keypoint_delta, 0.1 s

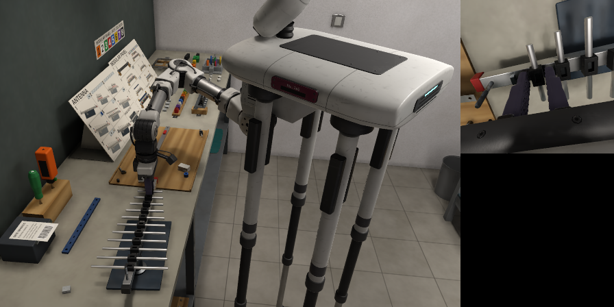R -236 809 1050, 0 100 -1, 1 -1 -100, 22. Base. Camera 917, 2 53 85, 100 -4 0

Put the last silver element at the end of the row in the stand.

R502468511501500500500500500 B500500500
